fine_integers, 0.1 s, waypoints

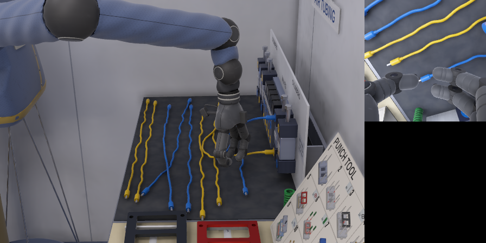R 832 -408 88, 4 -8 -100, 46 89 -6, 20, tips 0 -22 158, 15 21 160, -15 21 160. Base. Camera 774 -1792 821, -5 91 -40, 100 4 -3
83246,-40802,8846,7259,29984,-1137,2025,0,-2208,15850,1517,2053,15983,-1517,2082,16008,0,0,0

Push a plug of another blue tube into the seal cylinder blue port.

83481,-40704,8474,9619,29363,-1066,2024,0,-2217,15844,1517,2066,15975,-1517,2079,15990,-19,2,-3
